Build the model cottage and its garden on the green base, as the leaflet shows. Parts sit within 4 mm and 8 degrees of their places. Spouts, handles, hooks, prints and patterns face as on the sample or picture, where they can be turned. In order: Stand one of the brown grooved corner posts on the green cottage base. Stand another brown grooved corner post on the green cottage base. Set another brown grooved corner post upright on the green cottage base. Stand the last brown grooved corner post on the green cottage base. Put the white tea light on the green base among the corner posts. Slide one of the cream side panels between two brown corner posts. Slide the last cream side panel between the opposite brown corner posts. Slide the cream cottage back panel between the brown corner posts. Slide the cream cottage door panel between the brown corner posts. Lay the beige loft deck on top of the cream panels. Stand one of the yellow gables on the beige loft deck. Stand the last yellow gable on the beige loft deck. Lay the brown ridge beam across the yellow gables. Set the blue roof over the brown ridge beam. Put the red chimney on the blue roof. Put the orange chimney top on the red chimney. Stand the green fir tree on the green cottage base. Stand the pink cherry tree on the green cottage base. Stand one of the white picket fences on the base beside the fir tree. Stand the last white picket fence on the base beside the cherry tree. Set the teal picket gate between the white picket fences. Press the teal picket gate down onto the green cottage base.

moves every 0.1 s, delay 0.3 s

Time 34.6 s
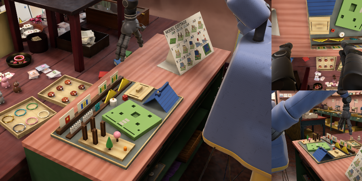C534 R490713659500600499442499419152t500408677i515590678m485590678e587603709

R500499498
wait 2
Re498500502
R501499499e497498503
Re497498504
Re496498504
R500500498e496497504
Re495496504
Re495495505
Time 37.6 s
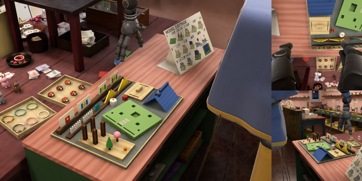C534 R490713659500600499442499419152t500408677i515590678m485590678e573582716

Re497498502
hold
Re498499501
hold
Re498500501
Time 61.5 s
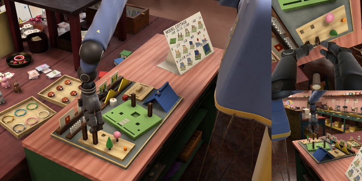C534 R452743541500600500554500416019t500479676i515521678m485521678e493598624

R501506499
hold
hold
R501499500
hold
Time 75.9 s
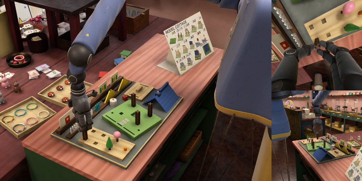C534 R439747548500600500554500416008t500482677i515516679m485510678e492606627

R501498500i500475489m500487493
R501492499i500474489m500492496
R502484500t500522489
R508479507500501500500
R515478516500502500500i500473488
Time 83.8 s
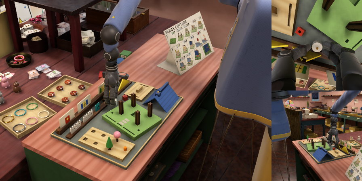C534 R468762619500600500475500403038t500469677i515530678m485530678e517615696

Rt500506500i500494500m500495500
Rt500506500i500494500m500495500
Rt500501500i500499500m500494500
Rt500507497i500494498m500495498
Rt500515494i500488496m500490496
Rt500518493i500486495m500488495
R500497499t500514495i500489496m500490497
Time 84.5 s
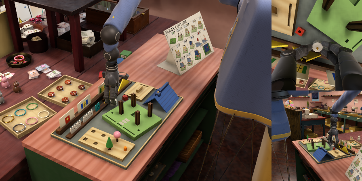C534 R468762619500600500475500403028t500474678i515524679m485524679e517615696

R500494499
R502486497
R504476496500501500500t500514495
R508468492500502500500
R515464485500504500500i500489496e504479501
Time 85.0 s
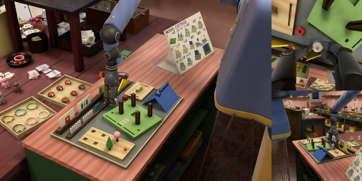C534 R468761619500600500475500403025t500476676i515523678m485523678e517614696

R521464478500506500500t500516494i500488496m500489496e503480500
R526466472499507500500t500517494i500487496m500488496e502483498
R531471468499508500500t500519493i500485495m500486495e500487496
R534475466499509500500e497490492
R535488465500508499500e491499487
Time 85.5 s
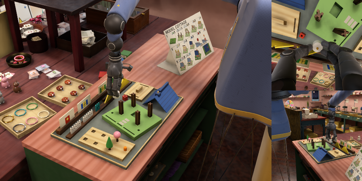C534 R476743612499600499468499405025t500476676i515523678m485523678e519603697

R533505466500507499500e486512484
R527521472499506500500e486521485
R517531482499504500500
R510533491
R505528495500501500500
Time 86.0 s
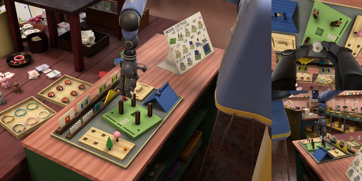C534 R493738594498600498454498411024t500476676i515523678m485523678e514604689

R503520497
R501513498
R501507499
hold
hold
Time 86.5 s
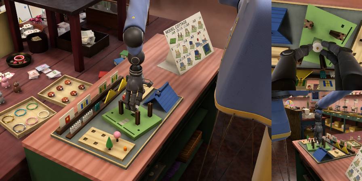C534 R497753591498600498451497413024t500476676i515523678m485523678e510616686

R500499499
hold
R501500499500500499500e501500502
R502501499500500498500e500499500
R502502499500500498500
R502504499
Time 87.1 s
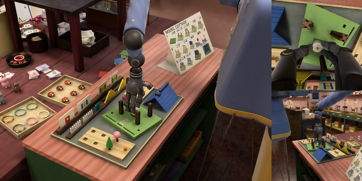C534 R497755591498600498451497413024t500476676i515523678m485523678e510616686

R501505499
R500504499
R500504498
R501505498
R501505499
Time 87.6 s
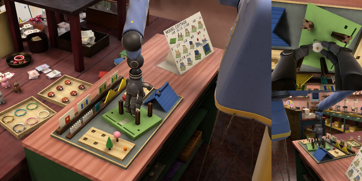C534 R498757591501600498451498413024t500476676i515523678m485523678e510618686

R501504499
R500504499
R500504498
R501503498
R501499499
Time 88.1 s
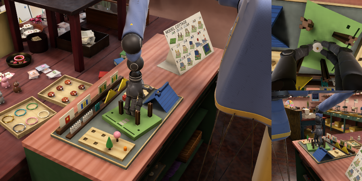C534 R498760591501600498451498413024t500476676i515523678m485523678e509620686

hold
hold
hold
hold
hold
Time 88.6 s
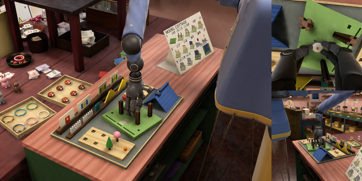C534 R498760591501600498451499413024t500476676i515523678m485523678e509620686

R501500498t500509497i500492498m500493498
Rt500501500i500499500m500499500
Rt500498500i500501500m500501500
R501498499t500497500i500502500m500502500
R501497499t500496500i500503500m500503500
R500495499t500494500i500506500m500506500
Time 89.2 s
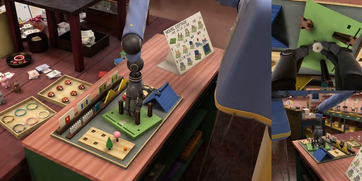C534 R498760591501600498451498413027t500475676i515525679m485525678e509620686

R500491499
R501488498
R501485498
R500484499
R500489499
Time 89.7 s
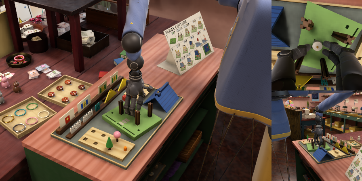C534 R498757591500600497451498413040t500468676i515531679m485531678e510618686

R501496499
hold
hold
R500490499t500504500i500495499m500496500
R500479500t500512500i500487499m500488500e504483503
R498469505500498500500i500488500m500488500
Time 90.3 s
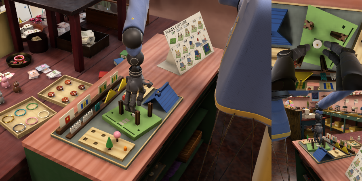C534 R498753591501600498451498413041t500468676i515531679m485531678e511615687

R495463512500494500500t500506499i500495499m500495499
R489463527501485500500t500502500i500498500m500497500
R483468541501475500500t500506498i500495498m500495498e527470527
R480480547500470499500t500514495i500489496m500488496e529476530
R480491548500468500500t500501500i500499500m500498500e526485526
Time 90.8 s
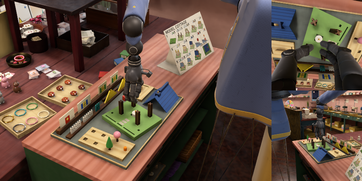C534 R495737598500600498462498408019t500479676i515520678m485521678e517602693

R480500547501467500500t500505498i500496499m500496499e521492522
R481505544501466500500t500493504i500505503m500505503e518496519
R481507543501467501500m500504502e517498518
R481508544501467501500e516498517
R482509546501467501500t500498500e514499514
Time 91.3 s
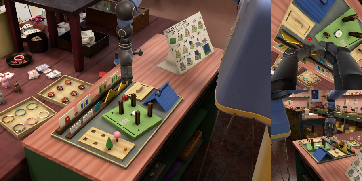C534 R483733624502600499521498402006t500486674i515514676m485514676e530593707

R482509547501467501500e514503515
R482509544500471501500e515516519
R483509540500475501500e514520519
R487509532500481501500e511519515
R490507524501487501500e508519512
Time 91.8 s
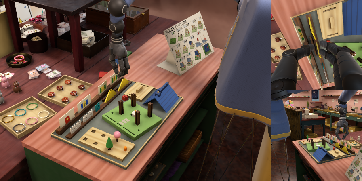C534 R472739650501600499573499432015t500481676i515518678m485518678e538595715

R494507514501493501500e504517508
R497506507501497501500
R499503501
hold
hold
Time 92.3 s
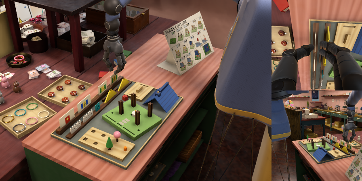C534 R467743662500600499586500449015t500481676i515518678m485518678e542603721

R501504500i500499500m500499500
R500510501t500503499i500497499m500497499
R500512500t500499500i500499500m500499500
R500511499t500500501
R501509499t500500501
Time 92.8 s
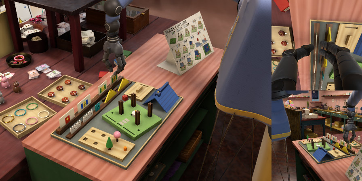C534 R467746663500600500586500449014t500481676i515517678m485517678e541605721

R501505499
R501501499
R501499498500499500500
R501499498
hold
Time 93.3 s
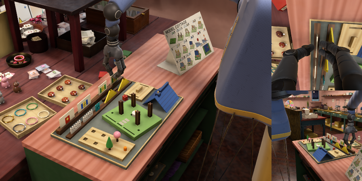C534 R467751663500600500586500449013t500482677i515517678m485517678e541608721

Rt500505500i500496500m500496500
Ri500495500m500495500
Rt500505500i500495500m500495500
Rt500505500i500495500m500494500
R501497499t500505500i500495500m500495500
R501493499t500501499i500499499m500499499
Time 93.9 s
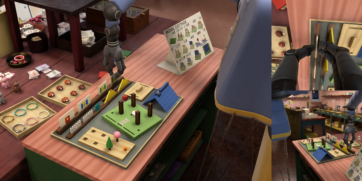C534 R467751663500600500587500450005t500486677i515513678m485513678e540608721

R501488499t500508496i500494497m500494497
R500484498t500516492i500488494m500488494
R501482497t500521489i500484493m500484493
R503476493501501500500e502488499
R506471486i500484493m500484493e502484498
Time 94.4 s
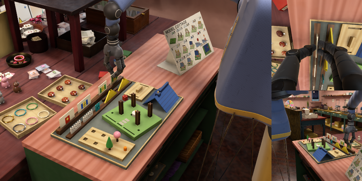C534 R467748663500600499587500450000t500488676i515511678m485511678e542605721

R513472473500502499500e499485495
R518476462499503499500e496488493
R522480453499504499500
R524484449500504499500
R525487447500505498500
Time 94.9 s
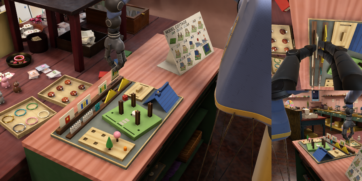C534 R471735655500600500585500448000t500490676i515510678m485510678e542597719

R525487446499505498500e483496483
R525487447499505499500e483495482
R526487447499505499500e482496481
R526487447498505499500e481498478
R526488447499505498500e479498476
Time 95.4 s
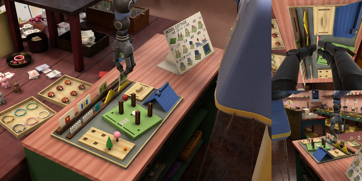C534 R484727627501600499581499441000t500490676i515510678m485510678e533593710

R525487447499505498500e478497472
R525488447499505499500e479497473
R523493452499504499500e480500474
R520499458499503499500e481505475
R515506468499502499500e484509481
